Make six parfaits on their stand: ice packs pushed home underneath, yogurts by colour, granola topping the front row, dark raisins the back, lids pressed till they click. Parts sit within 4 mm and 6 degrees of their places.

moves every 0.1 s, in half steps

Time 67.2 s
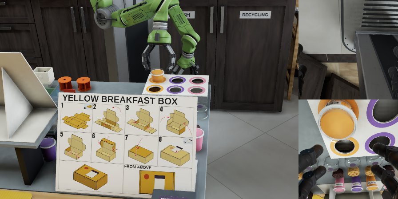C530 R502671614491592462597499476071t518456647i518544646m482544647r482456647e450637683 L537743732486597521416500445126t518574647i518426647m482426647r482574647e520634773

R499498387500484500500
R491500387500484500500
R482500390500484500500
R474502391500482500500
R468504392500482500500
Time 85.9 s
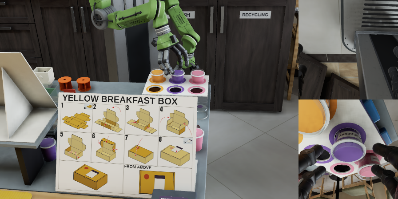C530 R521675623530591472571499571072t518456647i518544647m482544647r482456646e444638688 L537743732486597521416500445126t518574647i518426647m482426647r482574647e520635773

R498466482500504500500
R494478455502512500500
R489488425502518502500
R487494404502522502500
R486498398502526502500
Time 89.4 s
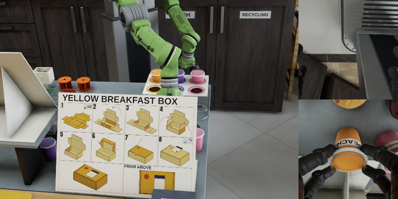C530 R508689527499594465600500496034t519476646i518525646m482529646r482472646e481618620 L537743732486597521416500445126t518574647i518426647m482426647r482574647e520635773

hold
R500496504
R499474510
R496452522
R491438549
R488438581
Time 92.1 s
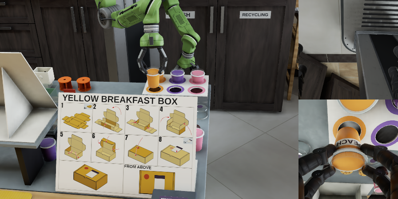C530 R496669606499594466600500496033t519476646i518525646m482529646r482472646e452636684 L537743732486597521416500445126t518574647i518426647m482426647r482574647e520635773

Ri501487497m501480494r501518495
Ri501487497m501480494r501518495
Ri501487497m501480494r501519495
R500502502496500500500i502487496m501481494r501519495
R504510504488500499500i502487496m502481494r502519495
R505524507488500499500i502487497m502480494r502519495
R502542504494500499500i502488497m502481494r502519495
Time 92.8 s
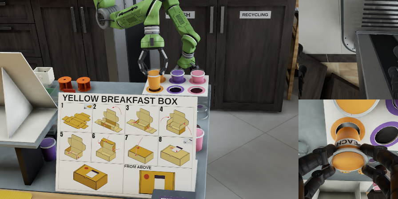C530 R497672607499592461600499496033t519476646i518525646m482529646r482471646e449638687 L537743732486597521416500445126t518574647i518426647m482426647r482574647e520635773

R500546500i502488497m502481494r502519495
R500536500i502487496m502481494r502519494
R500522500i502487497m502481494r502519495
Ri502487497m502481494r502519495
Ri502488497m502481494r502519495
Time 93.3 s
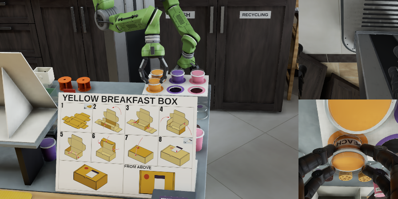C530 R497681607499592460600499496033t519476646i518525646m482529646r482471646e448639688 L537743732486597521416500445126t518574647i518426647m482426647r482574647e520635773

Rt499508498i502488496m502481494r502519494
Ri502488496m502481494r502519494
R500500500t499504499i501494499m501490498r501510498
R500502500t501500500i500500501m500500501r500500501
Rt500499500i500501500m500501500r500499500
Rt500498500i500501500m500501500r500498500
Rt500498500i500502500m500502500r500498500
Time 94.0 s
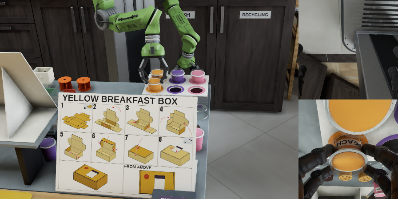C530 R497681607499591460600499496037t519474646i518527646m482531647r482469646e448639688 L537743732486597521416500445126t518574647i518426647m482426647r482574647e520635773

Rt500497500i500502500m500502500r500498500
Rt500491500i500511500m500509500r500491500
Rt499486500i500515500m500516499r500484500
Rt499487500i500514500m500513499r500487500
Ri500508500m500505500r500495500
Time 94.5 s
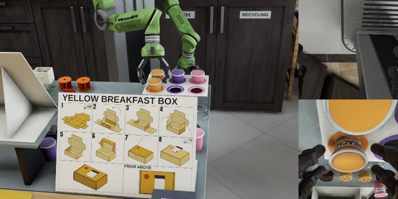C530 R497681607499592460600499496068t518458646i518542646m482545646r482455647e448639689 L537743732486597521416500445126t518574647i518426647m482426647r482574647e520635773

R500498500
R500478500
R500456500
R503450492
R506458482500496500500
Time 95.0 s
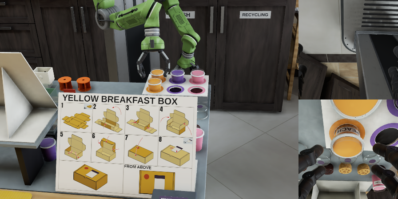C530 R497672606500591460600498496071t518457646i518544646m482544647r482455647e449638687 L537743732486597521416500445126t518574647i518426647m482426647r482574647e520635773

R514462455500490500500
R525462428502484502500
R531460409502480502500
R534460401502478500500
R534460401502478500500
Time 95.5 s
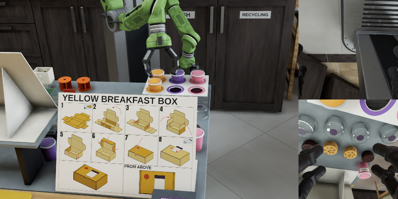C530 R505662584506592462599499513071t518457646i518544646m482544647r482455647e462636670 L537743732486597521416500445126t518574647i518426647m482426647r482574647e520635773

R534460401502478500500
R534460401502478500500
R534460401500478500500
R534462401500478500500
R534462401500476500500
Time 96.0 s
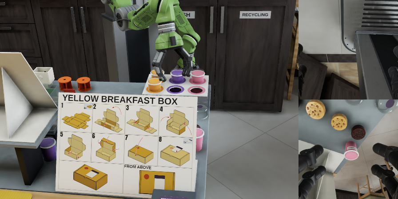C530 R514653560512593466595500531071t518457646i518544646m482544647r482455647e475626644 L537743732486597521416500445126t518574647i518426647m482426647r482574647e520635773

R534462401500476500500
R534464401500478500500
R534464401500478500500
R533466403500478500500
R528470418500480498500
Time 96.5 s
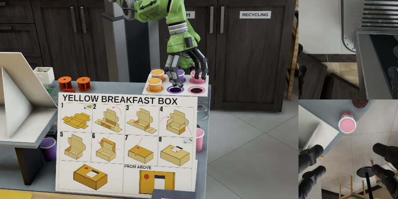C530 R524644533517594471586500551071t518457646i518544646m482544647r482455647e484606618 L537743732486597521416500445126t518574647i518426647m482426647r482574647e520635773

R522476440498484498500
R513486467
R505494490498498500500
hold
hold
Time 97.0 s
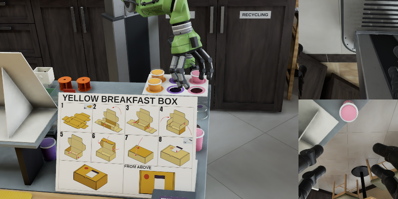C530 R528640524519594473582500557071t518457646i518544646m482544647r482455647e486597611 L537743732486597521416500445126t518574647i518426647m482426647r482574647e520635774

hold
hold
R500502502 L500502500
R500508502e500506500 L500510502e500510500
R500518502e500518500 L500520502e500522500
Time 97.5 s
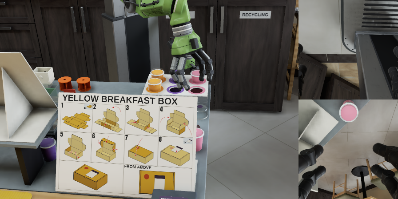C530 R528642524520594472582500557071t518457646i518544646m482544647r482455647e486597611 L537745732486597521416500445126t518574647i518426647m482426647r482574647e520636773

R500532504e500532500 L500532500e500534500
R500542502e500540500 L500542500e502542498
R500552502e500546500 L500552502e503546494
R500546502e500544500 L500548502e502544496
R498540502e500542500 L498542502e500542500
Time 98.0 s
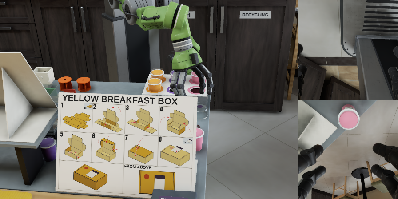C530 R528654524520594472582500557071t518457646i518544646m482544647r482455647e486608611 L537757732486597521417500445126t518574647i518426647m482426647r482574647e520647773

R498540502e500542500 L500542502e500542500
R498540502e500542500 L500542502e500542498
R500536502e500538500 L500538500e500540500
R500536502e500538500 L500538500e500540500
R500538502e500540500 L500540502e500540500
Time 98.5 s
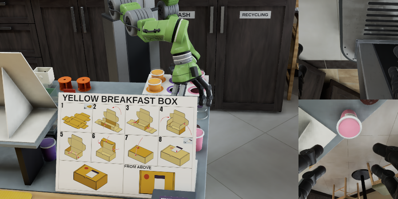C530 R528664524520594472582500557071t518457646i518544646m482544647r482455647e486620611 L537767732486597521417500445126t518574647i518426647m482426647r482574647e520658773

R500538502e500540500 L500540502e500540500
R500538502e500538500 L500540502e500540500
R500538504e500540500 L500540500e500540500
R500536502e500540500 L500538500e502540500
R500536502e500538500 L500536500e500540502
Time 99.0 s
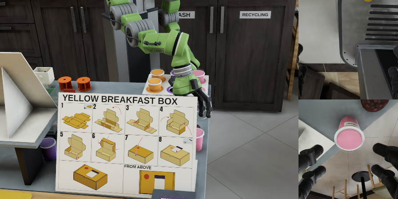C530 R528676524520594472582500557071t518457646i518544646m482544647r482455647e486631611 L537779732486597521416500445126t518574647i518426647m482426647r482574647e520669773

R498532502e500536500 L500532502e498538504
R498524502e500532498 L498524502e497532506
R500510502 L498514502e500518504
L500504500
hold
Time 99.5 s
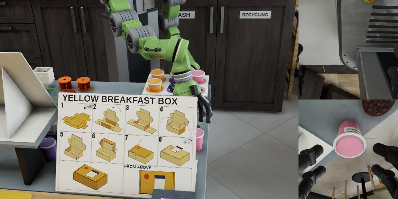C530 R528681524520594472582500557071t518457646i518544646m482544647r482455647e486637611 L537783732486597521416500445126t518574647i518426647m482426647r482574647e520675774

hold
hold
R502516502t500501500i500499500m500499500r500501500
R504532502t500507500i500493500m500493500r500507500
R504538502t500512500i500488500m500488500r500512500
R502532502t500512500i500488500m500488500r500512500
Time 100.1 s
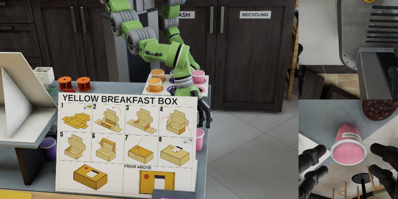C530 R529687524519594473582500557059t518463646i518538647m482538647r482461647e486639611 L537784732486597521416500445126t518574647i518426647m482426647r482574647e520675773

R500520502t500512500i500488500m500488500r500512500
Rt500511500i500488500m500488500r500512500
Rt500502500i500488500m500495500r500512500
Rt500502499i500496498m500494498r500505498
Rt500508497i500489496m500487496r500511496
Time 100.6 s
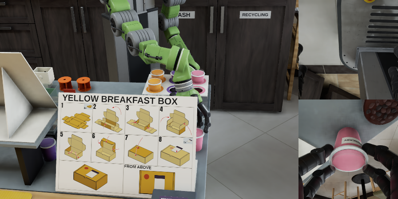C530 R529689524520594472582500557041t518471647i518528648m482530647r482471648e486640611 L537784732486597521416500445126t518574647i518426647m482426647r482574647e520675773

Rt500514496i500483494m500481494r500518494
Ri500482494m500481494r500519494
Rm500482495r500518495
R500494504r500517496
R503472512r500516496
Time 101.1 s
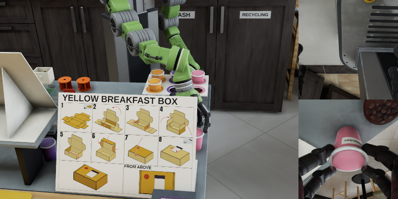C530 R529689524520594472582500557038t519474646i518527646m482528646r482473646e486641612 L537784732486597521416500445126t518574647i518426647m482426647r482574647e520675773

R508446525500502500500
R516426548500504500500
R521420570500504500500
R526428585500506500500
R531444595500506500500
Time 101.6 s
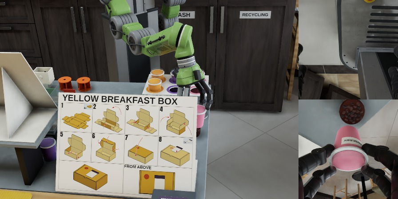C530 R533672538519594471584500554038t519474646i518527646m482528646r482473646e488643620 L537784732486597521416500445126t518574647i518426647m482426647r482574647e520675773

R530460601502506500500
R530470605502506500500
R528480609502508500500
R525490613502508502500
R521498613502506502500e497512570 Le500500502
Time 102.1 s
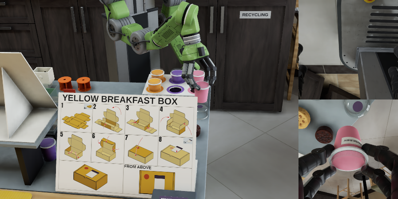C530 R539665567517594469587500549038t519474646i518527646m482528646r482473646e489649637 L537784732486597521416500445126t518574647i518426647m482426647r482574647e520675773

R515502612502506500500
R507508611502508500500
R500514606502508500500
R490516587502506500500
R482514563502504500500
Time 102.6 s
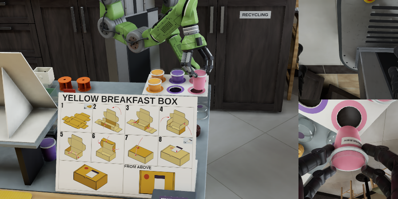C530 R540668595516593468590500543038t519474646i518527646m482528646r482473646e483655655 L537784732486597521416500445126t518574647i518426647m482426647r482574647e520676773

R487508533
hold
hold
R500500500502500502500
hold
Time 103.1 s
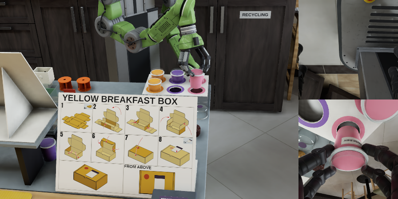C530 R538669599515594469591500542038t519474646i518527646m482528646r482473646e481656658 L537784732486597521416500445126t518574647i518426647m482426647r482574647e520676773

R498498502
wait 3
R498498502
hold
hold
R500506500494500495500
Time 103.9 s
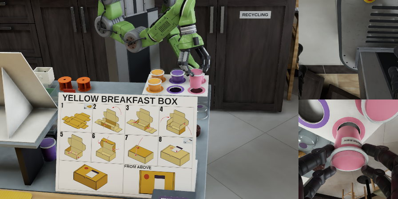C530 R538669599515594468591500542038t519474646i518527646m482528646r482473646e481656658 L537784732486597521416500445126t518574647i518426647m482426647r482574647e520676773

R500516500489500493500
R500534502490500495500
R500546502496500498500
R500544502t499512496i501483495m501483496r501516495
R498532500
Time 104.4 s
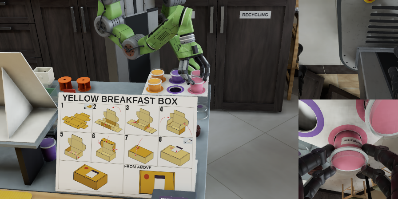C530 R539679599518592464591499542038t519474646i518527646m482528646r482473646e478665661 L537784732486597521416500445126t518574647i518426647m482426647r482574647e520676773

R498514500
R500504502
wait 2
R498500500t500509498i501487497m501487497r501512497
Rt500503499i500495499m500496499r500504499
Rt500499500i500501500m500501500r500499500
Rt500499500i500501500m500501500r500499500
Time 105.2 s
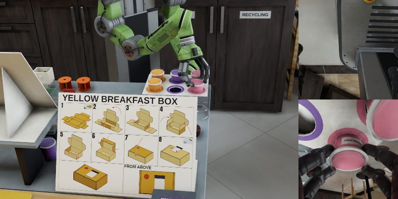C530 R538681599518591464591499542041t519472646i518529646m482529647r482471646e478666661 L537784732486597521416500445126t518574647i518426647m482426647r482574647e520676773

Rt500498500i500501500m500502500r500498500
Rt500498500i500502500m500502500r500498500
Rt500494500i500506500m500506500r500494500
Rt500489500i500512500m500512500r500488500
Rt500487500i500513500m500512500r500487500
hold
Rr500496500
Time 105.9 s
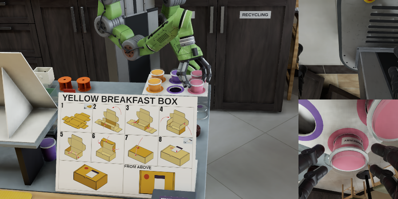C530 R538681599518591464591499542069t519457646i518542646m482543647r482458646e478666661 L537784732486597521416500445126t518574647i518426647m482426647r482574647e520676773

hold
R500492500
R500468496
R495454489500504500500
R482458480498510500500
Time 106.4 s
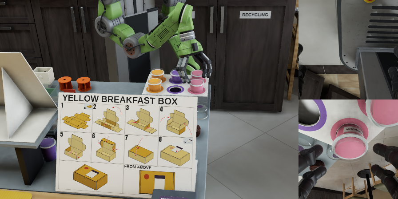C530 R538674597517591463592499540072t519456646i518544646m482544647r482457646e479663660 L537784732486597521416500445126t518574647i518426647m482426647r482574647e520676773

R467472471496518500500
R448488457496528500500
R435498450494534499500
R429502445492536501500
R429502445494538501500
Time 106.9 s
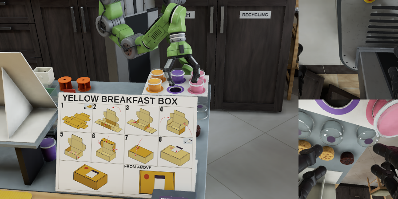C530 R522672583506589456599500513072t519456646i518544646m482544647r482457646e477663657 L537784732486597521416500445126t518574647i518426647m482426647r482574647e520676773

R429502445494538501500
R429504447492536501500
R426506451492536501500e487506487
R424506455492536501500e487502489
R422506456492536503500
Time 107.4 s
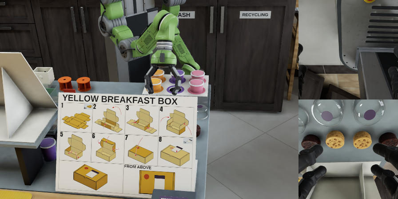C530 R502674569489586451598500479072t519456646i518544646m482544647r482457646e475664652 L537784732486597521416500445126t518574647i518426647m482426647r482574647e520675773

R420508458489536507500
R417510462489536509500
R417512466489536509500
R415512466489536511500
R413514466491536511500
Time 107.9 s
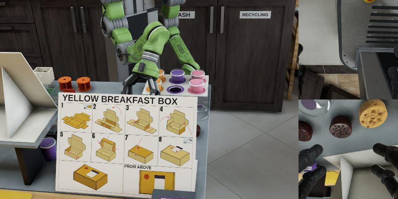C530 R478677558466580451585504447072t519456646i518544646m482544647r482457646e472666648 L537784732486597521416500445126t518574647i518426647m482426647r482574647e520675773

R413514466491534509500
R413514466489534509500
R413512466489536509500
R413512466489536511500
R415512466489534511500
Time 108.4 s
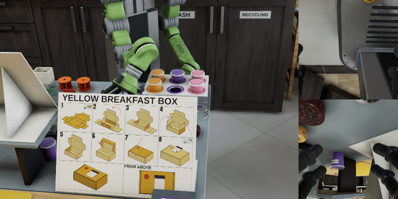C530 R454681547444572459562504421072t519456646i518544646m482544647r482457646e469667641 L537784732486597521416500445126t518574647i518426647m482426647r482574647e520675773

R415514466489534509500
R413514466489534509500
R415516464491532509500
R424524459491528509500
R432530455493524507500
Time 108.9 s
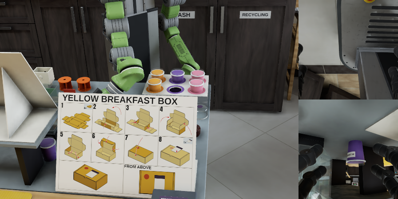C530 R431686536428564474535501406072t519456646i518544646m482544647r482457646e465665628 L537784732486597521417500445126t518574647i518426647m482426647r482574647e520675773

R444534454495520508500
R454534457495514508500
R465532463497510506500
R477524472498506502500
R489510485
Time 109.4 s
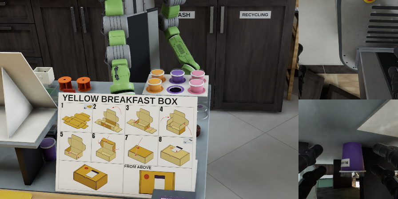C530 R421694526422560482523500403072t519456646i518544646m482544647r482457646e463657615 L537784732486597521417500445126t518574647i518426647m482426647r482574647e520675773

hold
hold
hold
R502498502
R502498502
R504498502
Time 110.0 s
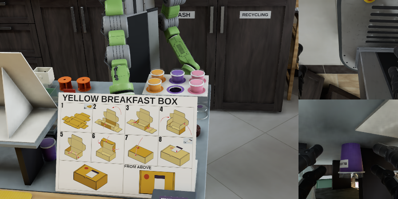C530 R421694526423560481524500403072t519456646i518544646m482544647r482457646e463657615 L537784732486597521416500445126t518574647i518426647m482426647r482574647e520675773

R504496504
hold
hold
hold
R483500490500502500500
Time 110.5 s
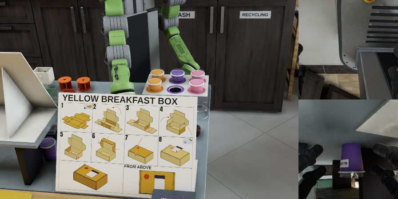C530 R421694526423560481524500403072t519456646i518544646m482544647r482457646e463657615 L537784732486597521416500445126t518574647i518426647m482426647r482574647e520675773

R464500480500504500500
R454500480500504500500
R455502484500504500500
R457500488
R463498492
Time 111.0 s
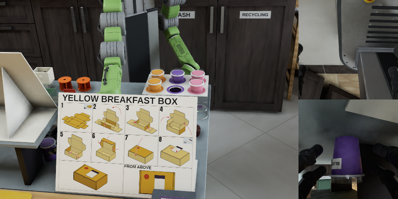C530 R409695521422560484520500402072t519456646i518544646m482544647r482457646e458649608 L537784732486597521417500445126t518574647i518426647m482426647r482574647e520675773

R468498499
R474496502
R486496501
hold
hold
hold
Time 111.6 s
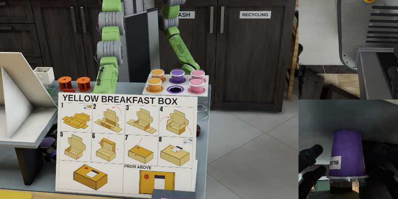C530 R404695520422560484521500402072t519456646i518544646m482544647r482457646e455648607 L537784732486597521417500445126t518574647i518426647m482426647r482574647e520675773

R500496504t500503500i500497500m500497500r500503500
R499498506t500509500i500491500m500492500r500509500
Rt500512500i500488500m500488500r500512500
Rt500512500i500488500m500488500r500512500
R502496502t500511500i500488500m500488500r500512500
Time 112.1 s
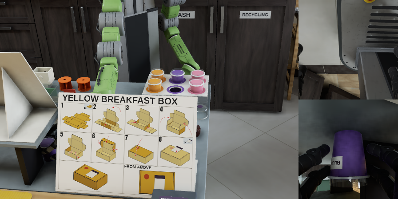C530 R404695521422560484521500402053t519466646i518535646m482535647r482466646e455649608 L537784732486597521416500445126t518574647i518426647m482426647r482574647e520675773

Rt500511500i500488500m500488500r500512500
Rt500510500i500500501m500491500r500498500
Rt500503499i500493498m500492498r500506498
Rt500507497i500485495m500485495r500514496
Rt500511495i500479493m500479493r500520494
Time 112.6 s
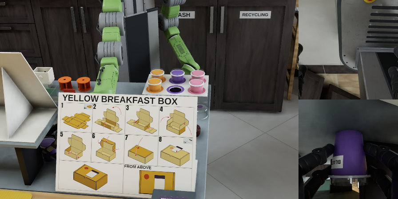C530 R405695520422560483521500402040t519474647i518529647m482531647r482471646e455649608 L537784732486597521417500445126t518574647i518426647m482426647r482574647e520675773

Ri500481494m500481494
Ri500482495
R500496504m500483495r500518495
R508488505
R519482508
